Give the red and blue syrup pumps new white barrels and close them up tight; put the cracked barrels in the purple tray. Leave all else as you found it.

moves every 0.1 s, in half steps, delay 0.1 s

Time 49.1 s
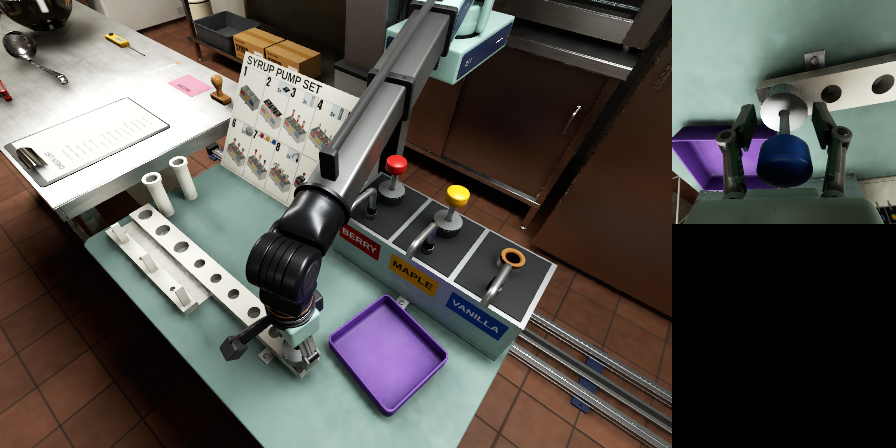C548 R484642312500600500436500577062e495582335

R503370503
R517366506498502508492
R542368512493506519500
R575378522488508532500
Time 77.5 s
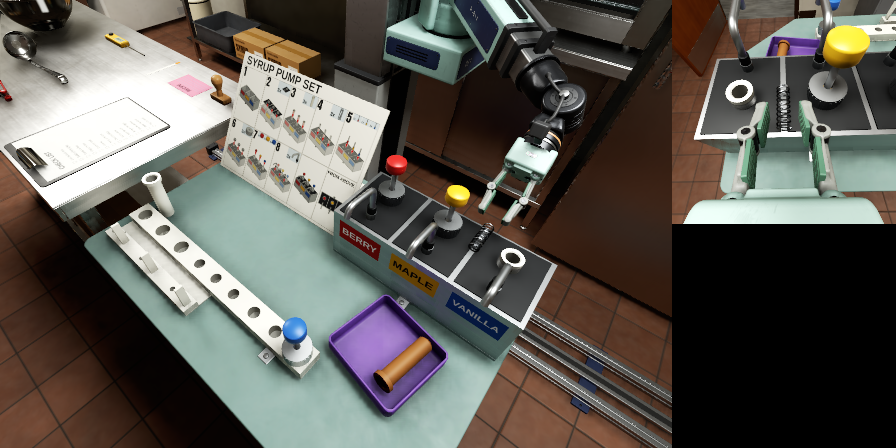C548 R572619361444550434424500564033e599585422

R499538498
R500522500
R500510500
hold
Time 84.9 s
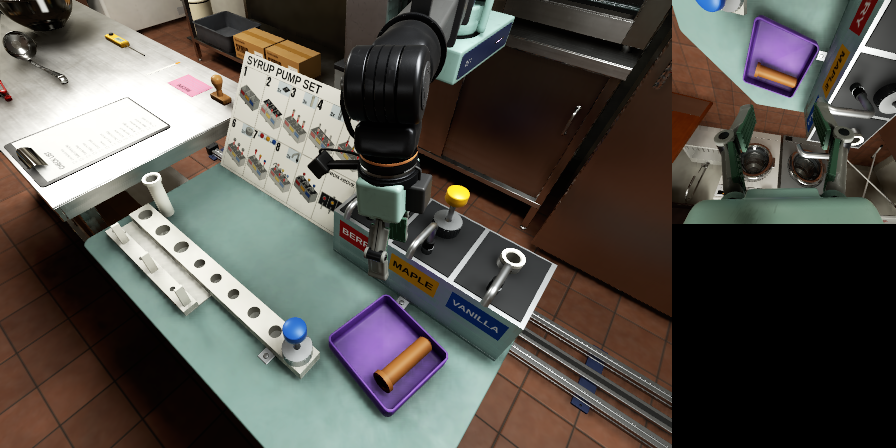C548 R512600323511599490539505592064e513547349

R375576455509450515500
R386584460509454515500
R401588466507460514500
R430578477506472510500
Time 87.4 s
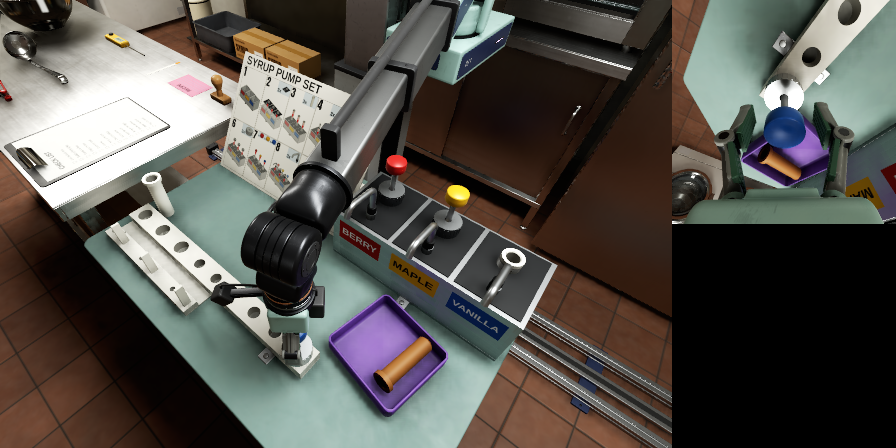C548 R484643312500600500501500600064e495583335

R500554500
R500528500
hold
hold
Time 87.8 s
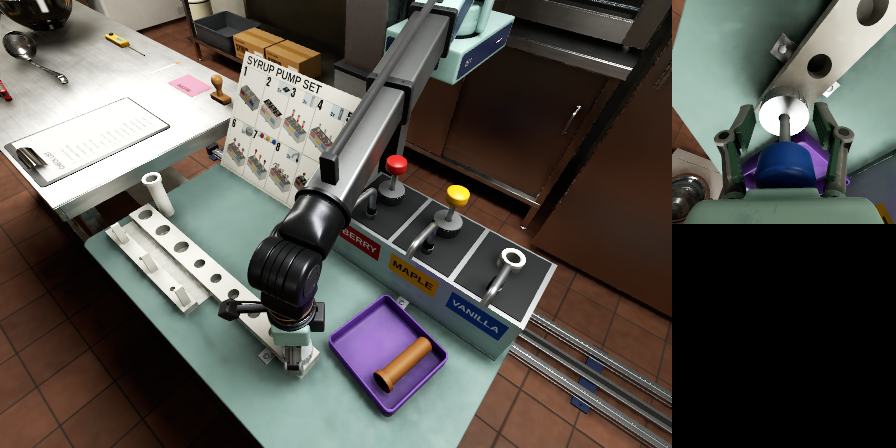C548 R484650312500600500501500600064e495589335

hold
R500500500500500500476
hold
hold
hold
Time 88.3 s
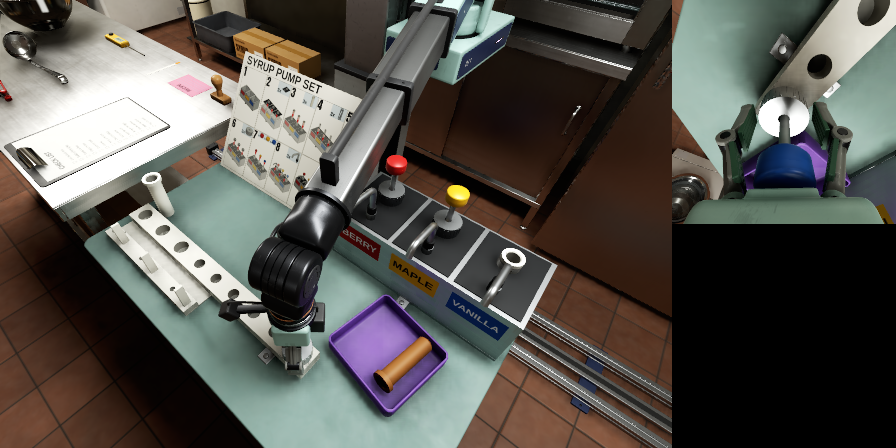C548 R484650312500600500501500600051e495589335

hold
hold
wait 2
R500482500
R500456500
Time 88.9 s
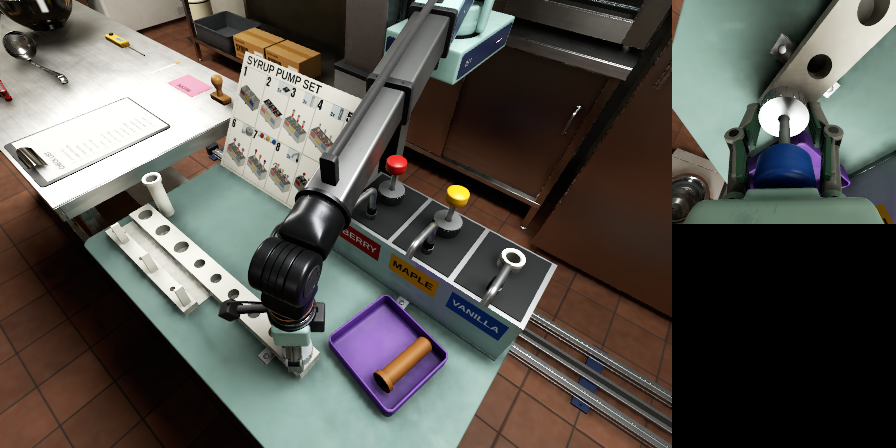C548 R484649312500600500501500600050e495589335

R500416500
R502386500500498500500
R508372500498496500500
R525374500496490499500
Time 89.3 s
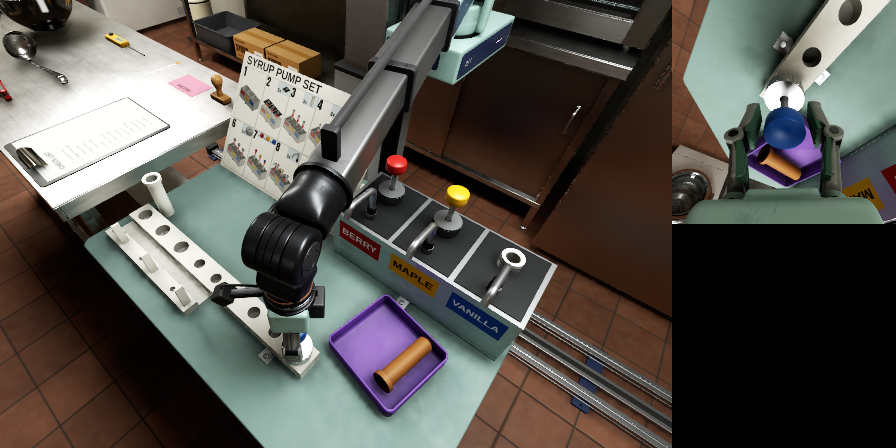C548 R485630312500600499500501600040e495574335

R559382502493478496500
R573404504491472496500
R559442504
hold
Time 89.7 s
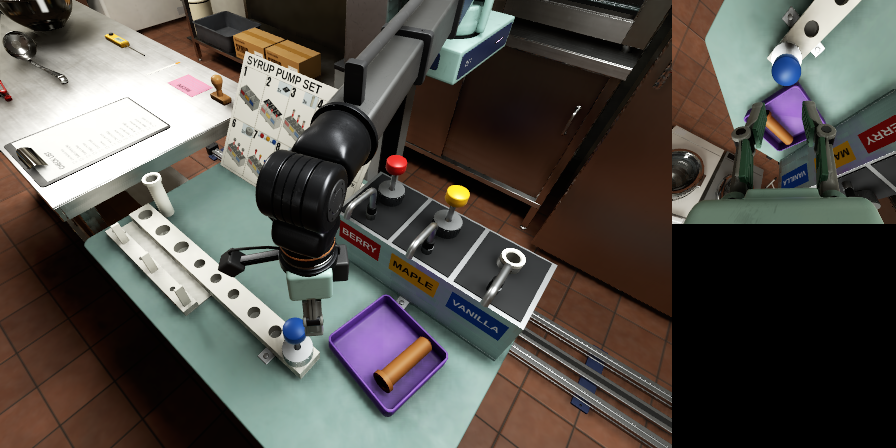C548 R495616313502600495487505599040e503559338

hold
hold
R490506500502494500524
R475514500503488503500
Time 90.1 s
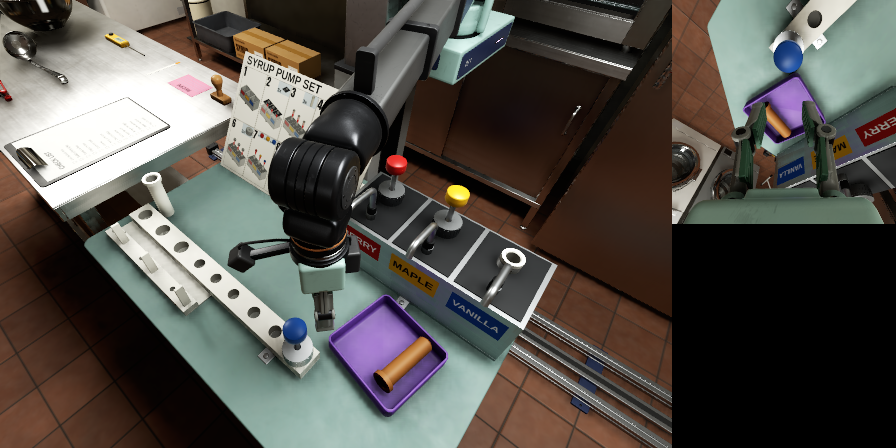C548 R495615313502600495486505599040e503559339

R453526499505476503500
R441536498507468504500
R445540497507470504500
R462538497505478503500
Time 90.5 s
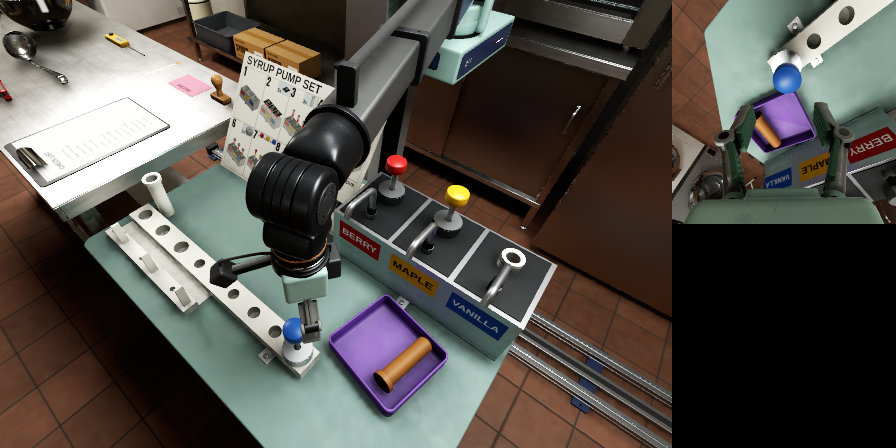C548 R486621312501600499469501595064e497563336

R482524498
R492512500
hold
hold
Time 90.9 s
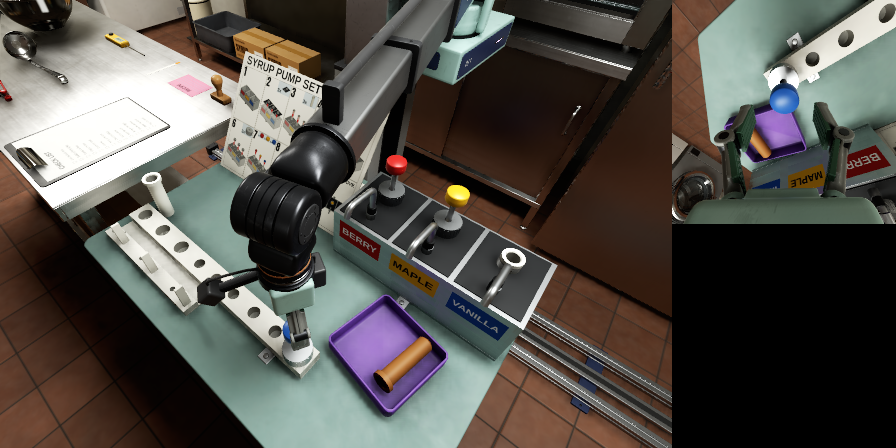C548 R484624312500600500466500594064e495566335

hold
R500516498
R502538499
R502572499
R502598499
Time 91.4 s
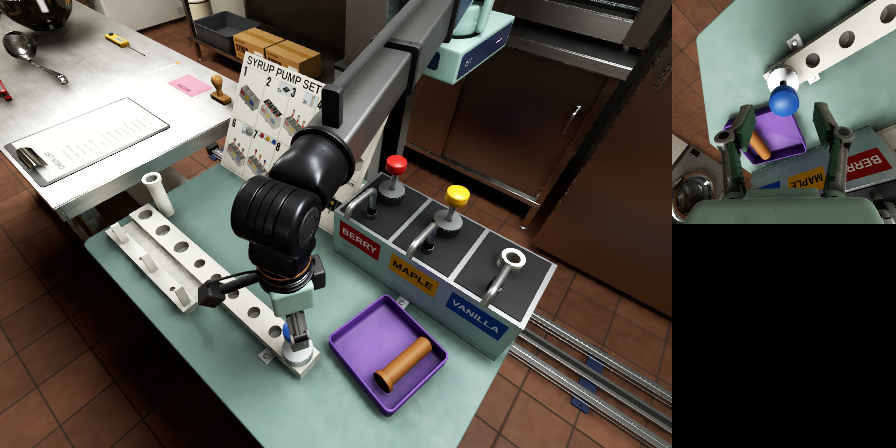C548 R484629312500600500466500594064e495571335

R500608498
R500600498
R500578500
R502554500
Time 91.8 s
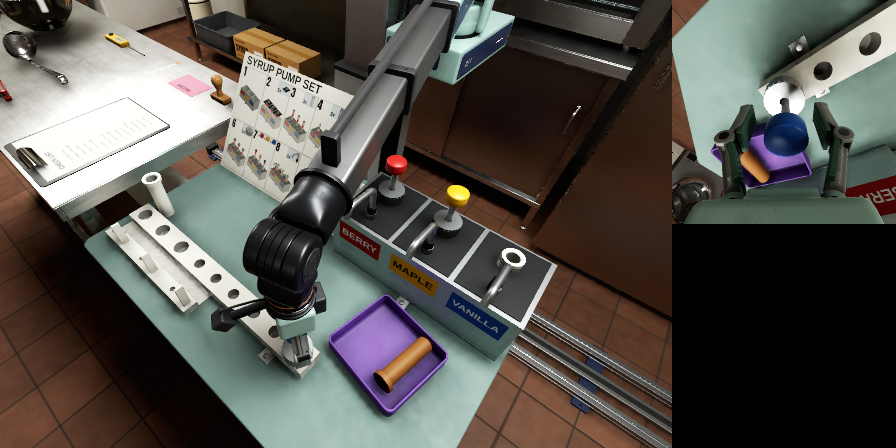C548 R484646312500600500466500594064e495586334

R500530500
hold
hold
hold
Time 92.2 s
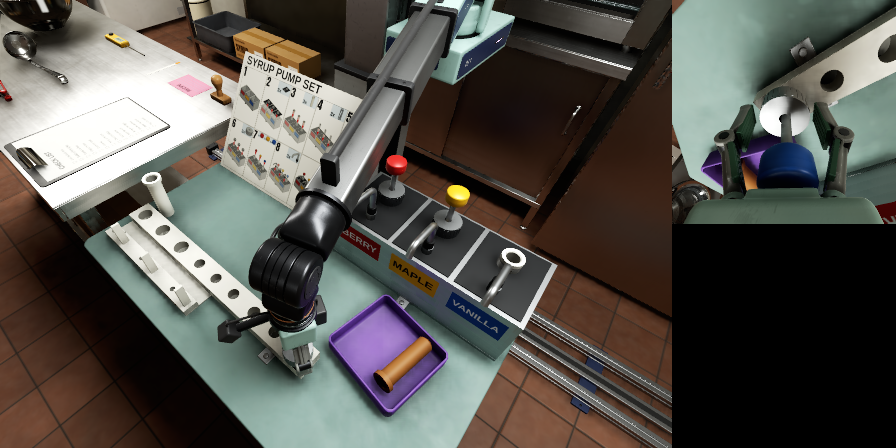C548 R484650312500600500466500594064e495589334

R500500500500500500476
hold
hold
hold
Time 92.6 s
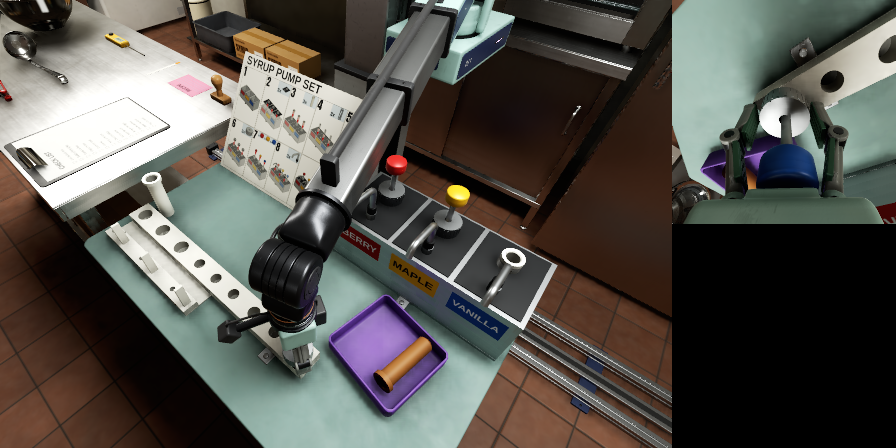C548 R484650312500600500466500594051e495590334

hold
hold
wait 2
R500480500
R500456500
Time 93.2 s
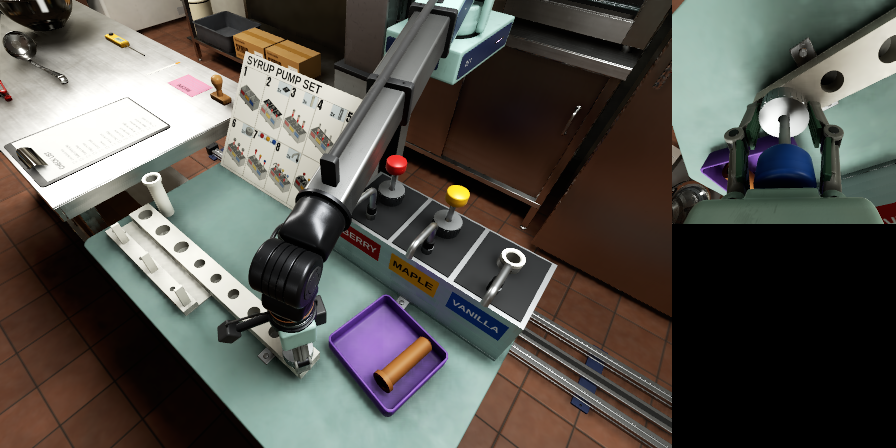C548 R484649312500600500466500594051e495589334

R500418500
R502390500
R506378499499498498500
R519380498497496497500
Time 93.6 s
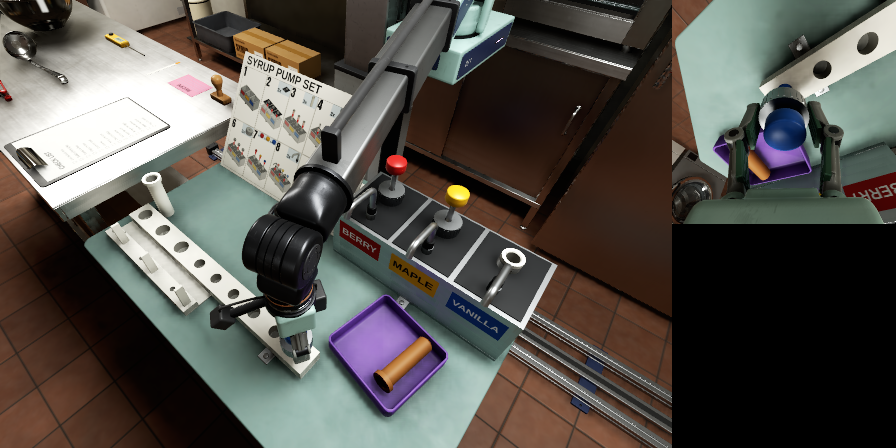C548 R485634312500600500466500594051e495575335

R555392495491486496500
R594400494487476495500
R626410500484468496500
R639416511486462497500
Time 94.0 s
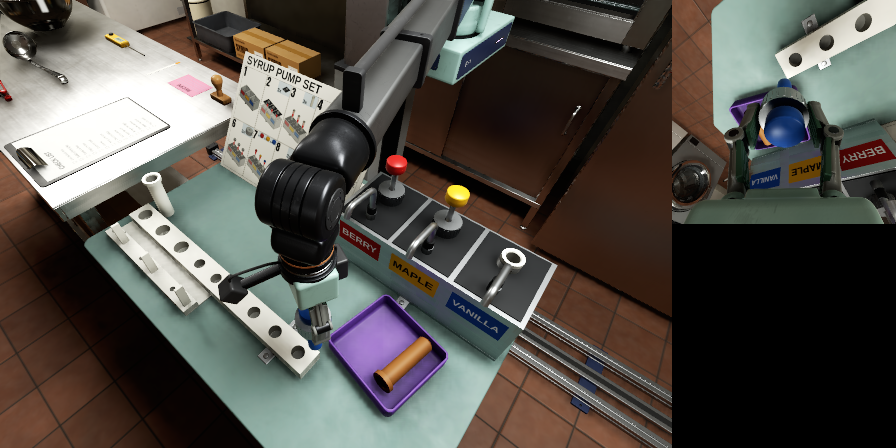C548 R497616311503600494456507589051e505560338

R642422525492460498500
R641426539500460500500
R638426550506460501500
R635428564512458503500
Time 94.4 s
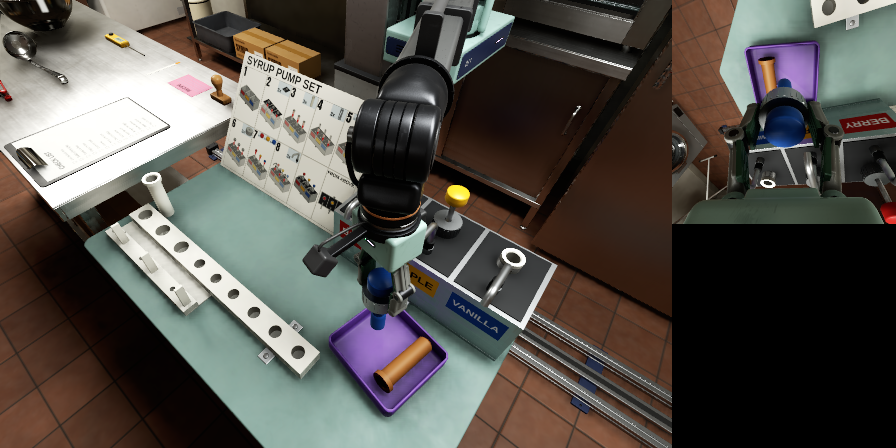C548 R524602318505600493434508575051e526549345

R632430574516458504500
R631434577517458506500
R633442578515456506500
R637450573513454505500
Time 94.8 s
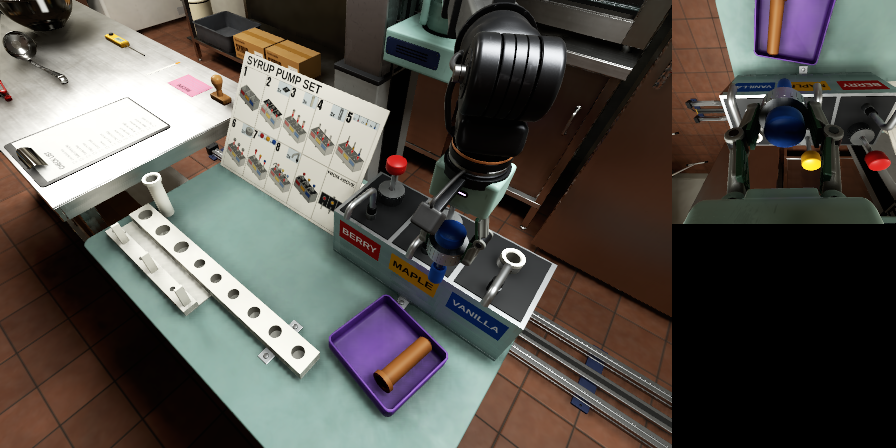C548 R546591331501600503417500556051e547539353

R645464564506452501500
R648480553500454500500
R631508536494460499500
R604530519490468498500
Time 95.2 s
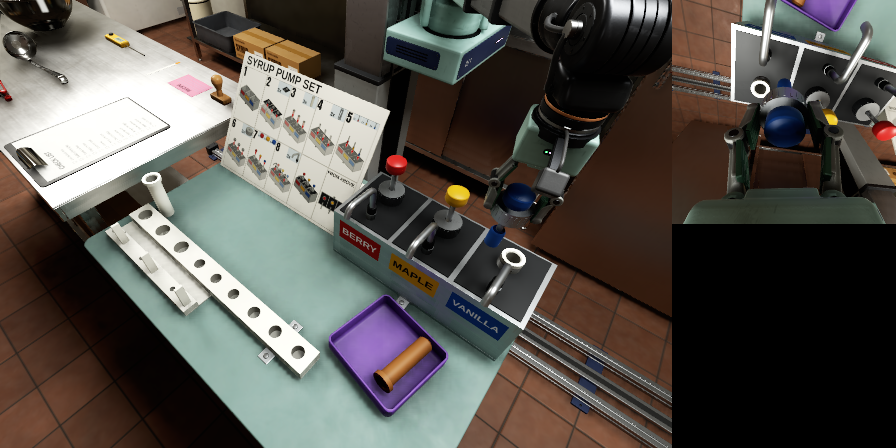C548 R567588340500600504406498535051e569535362

R564546507492480498500
R531550501
R508536500
hold
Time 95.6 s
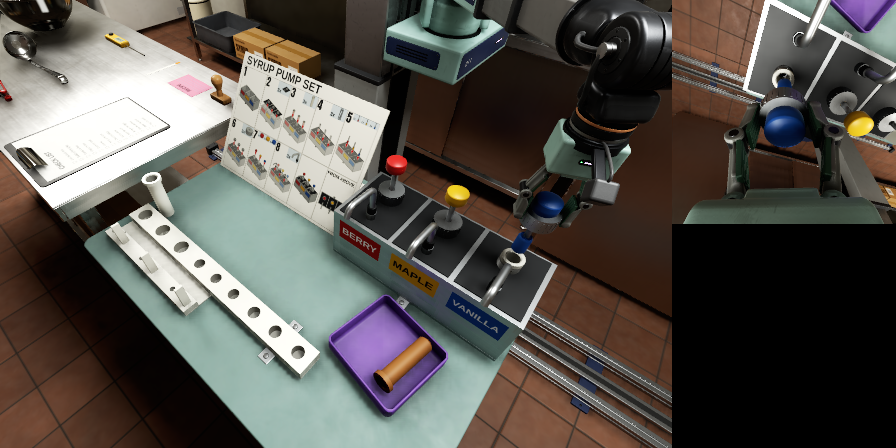C548 R576596341500600500404500527051e576542365

hold
hold
R502510500
R503522503
R503536503
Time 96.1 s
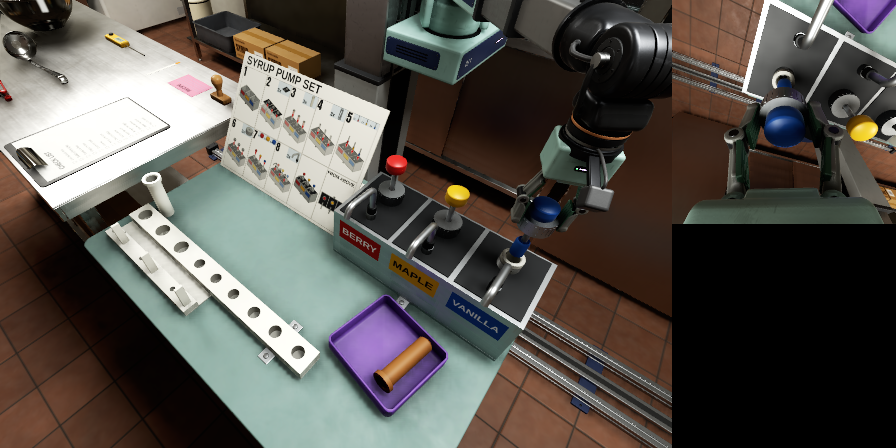C548 R576598341500600500404500527051e576544365

R502548500
R500566500
R499580498
R498582500
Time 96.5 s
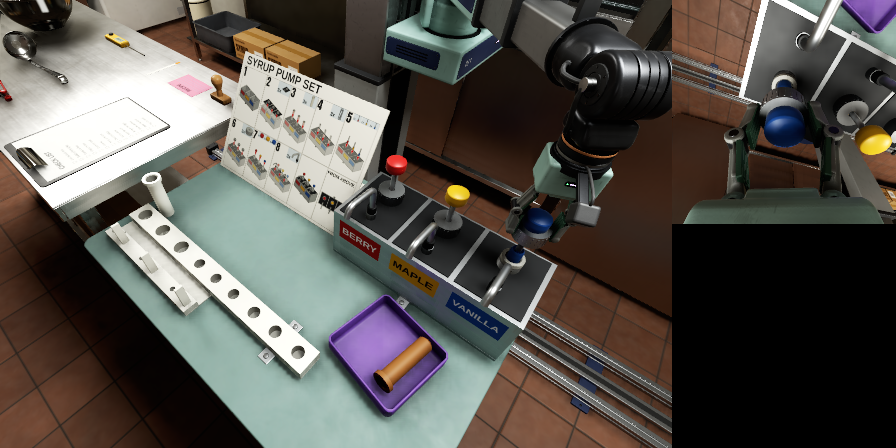C548 R576608341500600500404500527051e576553366

R498570500
R500552500
R500538500
R500520500
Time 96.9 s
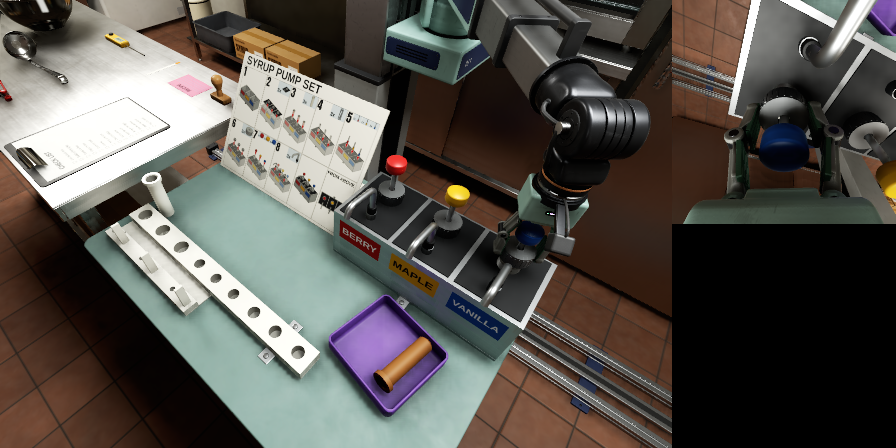C548 R576618341500600500404500527051e576562366

hold
hold
R500508500500524500500
R500508500500554500500
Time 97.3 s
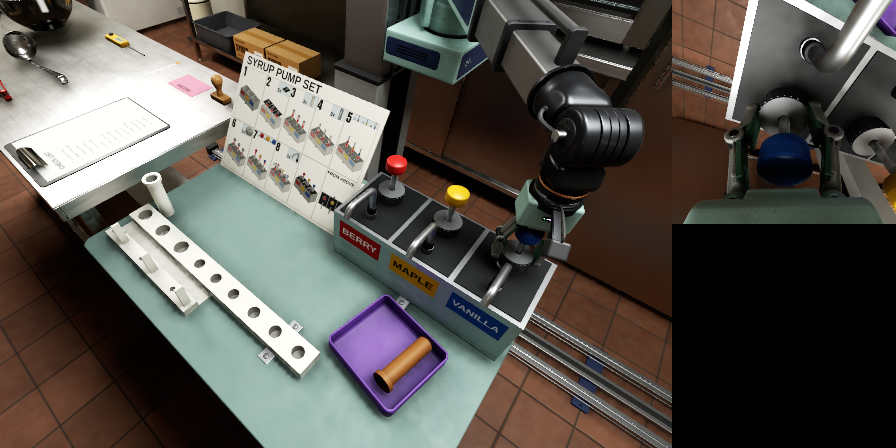C548 R576619341500600500404500527051e576562365

R500506500500594500500
R500502500500624500500
R500502500500644500500
R500502500500650500500
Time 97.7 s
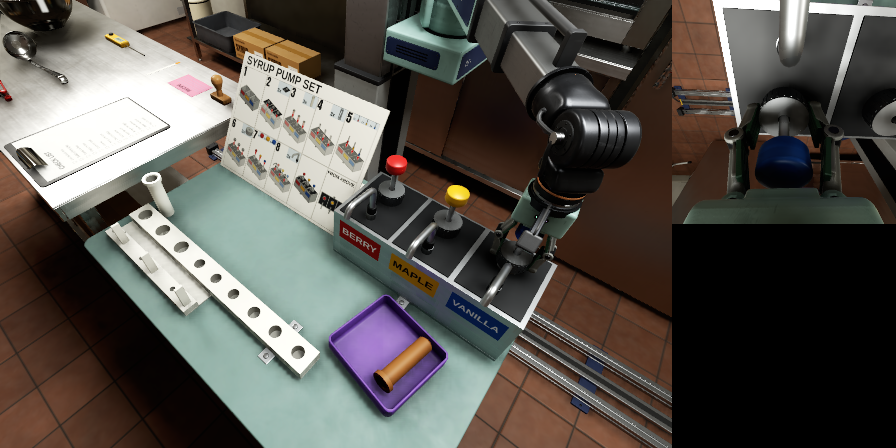C548 R576620341500600500432500573051e576563366

R500502500500652500500
R500502500500654500500
R500502500500654500500
R500502500500654500500
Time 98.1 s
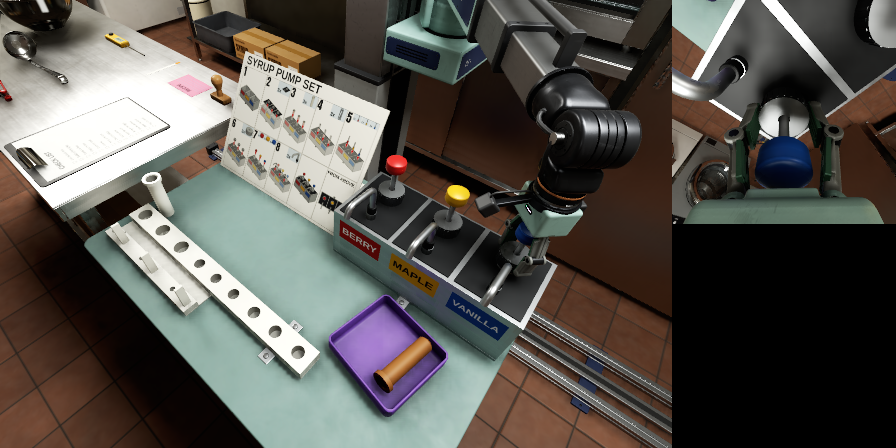C548 R576620341500600500524500597051e576563366

R500502500500654500500
R500502500500654500500
R500502500500654500500
R500502500500654500500
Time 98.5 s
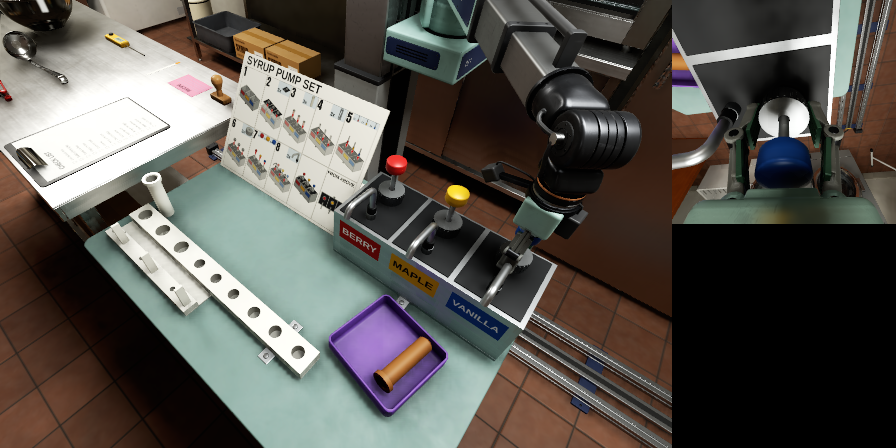C548 R576620341500600500585500552051e576563366

R500502500500654500500
R500502500500654500500
R500502500500654500500
R500502500500654500500
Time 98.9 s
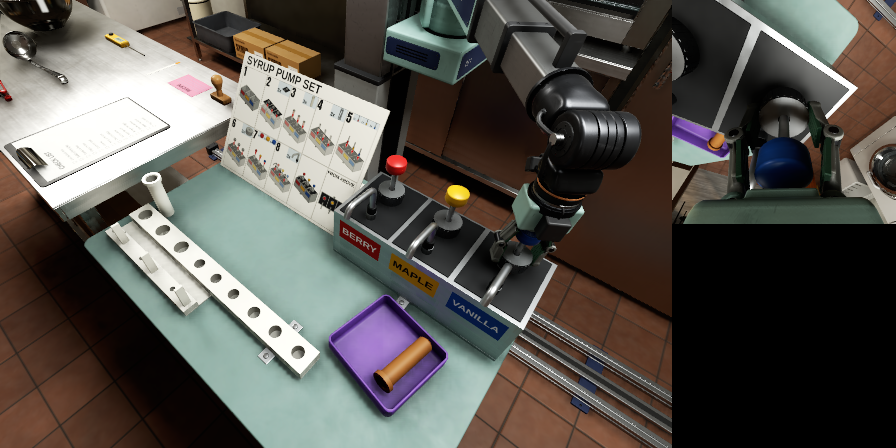C548 R576620341500600500594500466051e576563366

R500502500500654500500
R500502500500654500500
R500502500500654500500
R500502500500654500500
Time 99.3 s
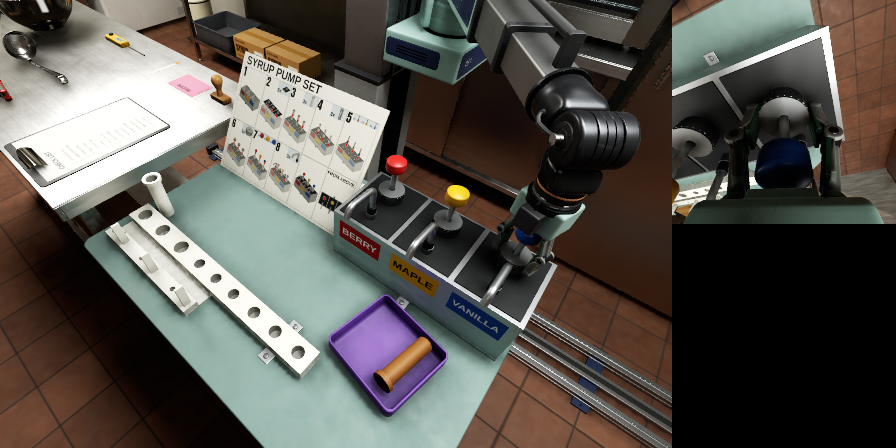C548 R576620341500600500522500402051e576563366

R500502500500654500500
R500502500500654500500
R500502500500654500500
R500502500500650500500
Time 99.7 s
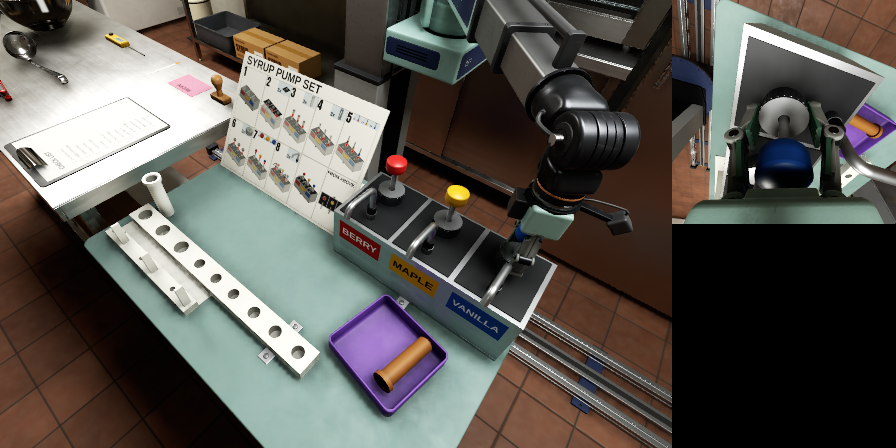C548 R576620341500600500438500422051e576563366

R500502500500628500500
R500502500500600500500
R500502500500562500500
hold
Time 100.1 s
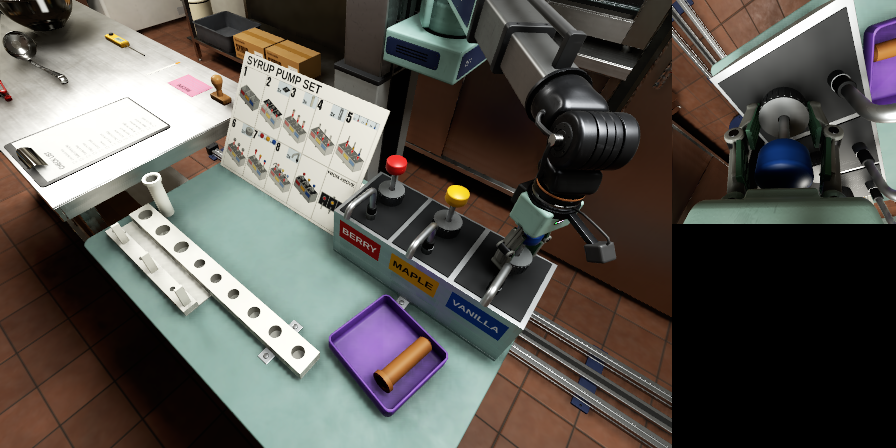C548 R576620341500600500403500474051e576563366

hold
hold
hold
R500502500500476500510
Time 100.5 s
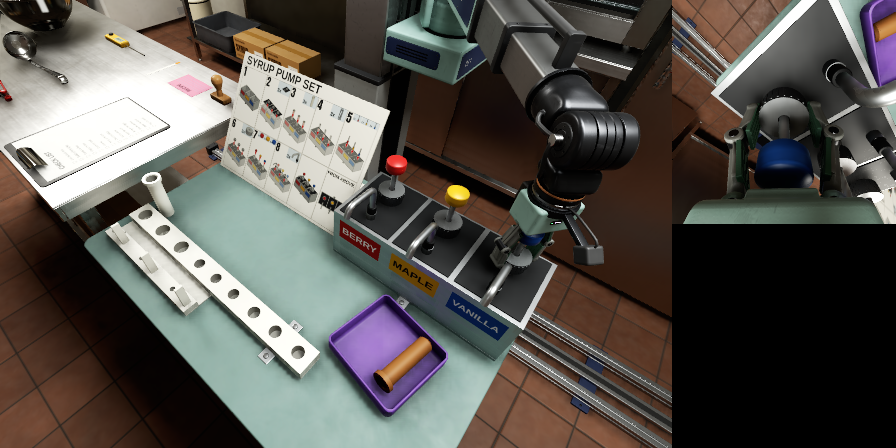C548 R576620341500600500402500478051e576563366

R500502500500446500500
R500502500500406500500
R500500500500374500500
R500500500500356500500
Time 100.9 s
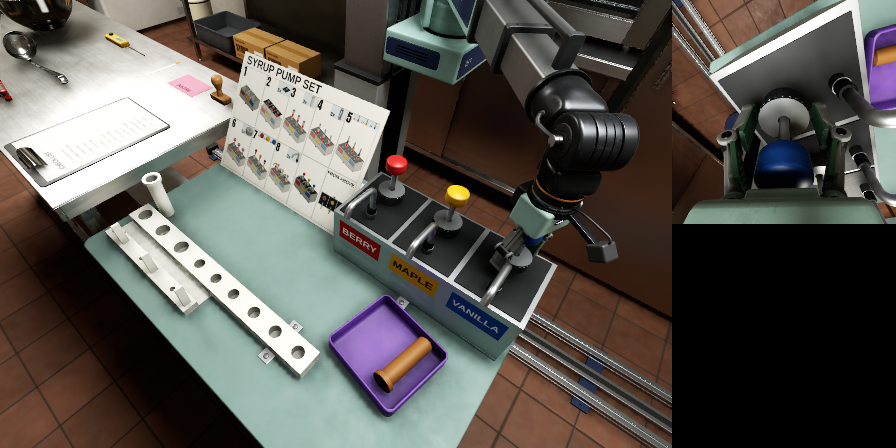C548 R576621341500600500428500431061e576564366

R500500500500348500500
R500500500500348500500
R500500500500346500500
R500500500500346500500
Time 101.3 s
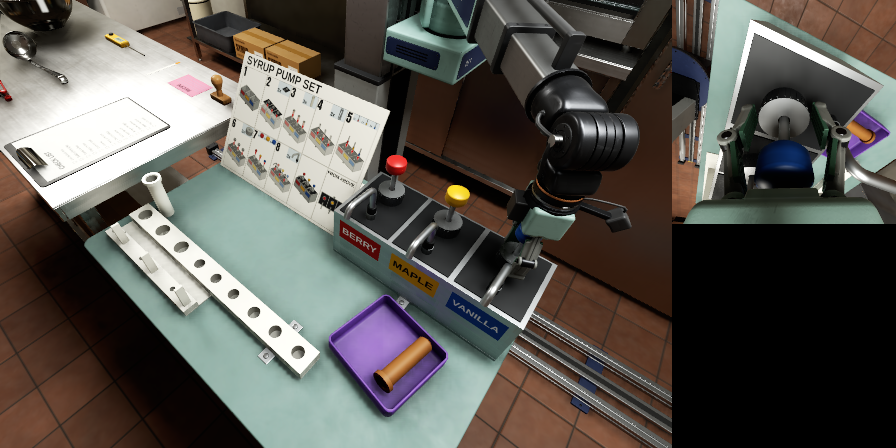C548 R576621341500600500497500400061e576564366

R500500500500346500500
R500500500500346500500
R500500500500346500500
R500500500500346500500
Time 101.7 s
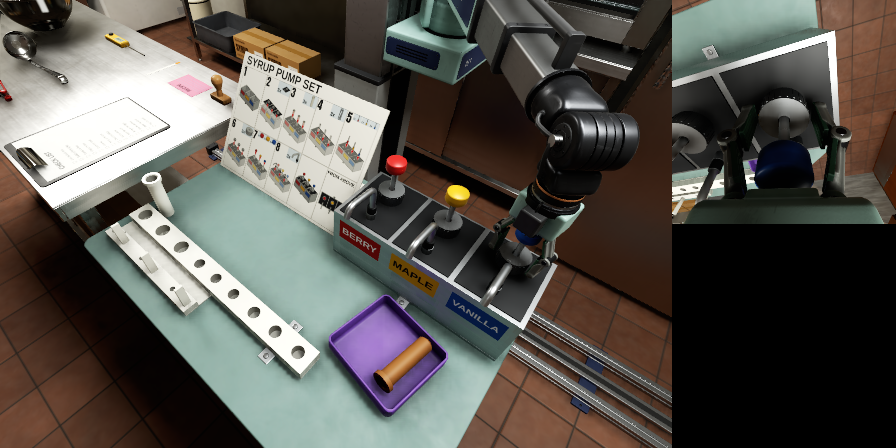C548 R576621341500600500576500435061e576564366

R500500500500348500500
R500500500500348500500
R500500500500346500500
R500500500500346500500
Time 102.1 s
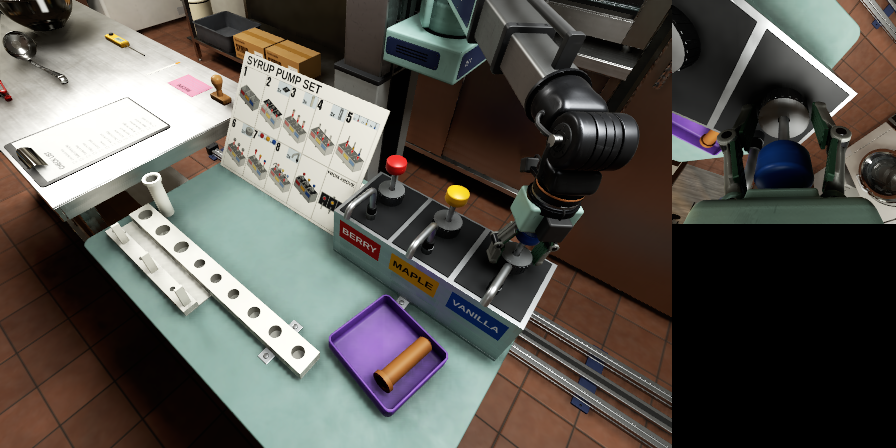C548 R576621341500600500596500529061e576564366

R500500500500346500500
R500500500500346500500
R500500500500346500500
R500500500500346500500
